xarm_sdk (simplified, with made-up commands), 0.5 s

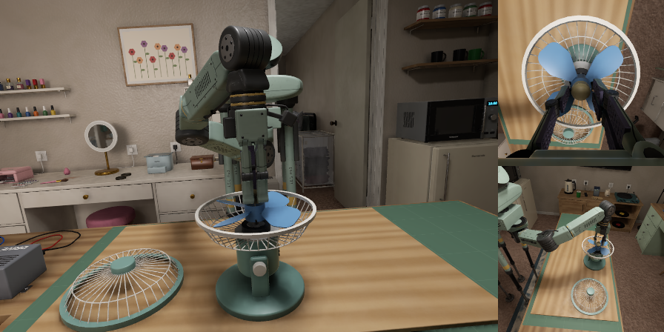R 795 16 220, -1 0 -100, 98 17 -1, 40. Base. Camera 1278 49 366, -98 -8 -21, -7 100 -6
arm.set_servo_cartesian([794.9, 15.7, 219.8, -179.7, 0.0, 99.9])
arm.set_gripper_position(284)
base.move(0.0, 0.0, 0.0)

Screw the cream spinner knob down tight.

arm.set_servo_cartesian([795.2, 16.0, 219.7, -179.8, -0.4, 160.4])
base.move(-0.1, 0.0, 0.0)
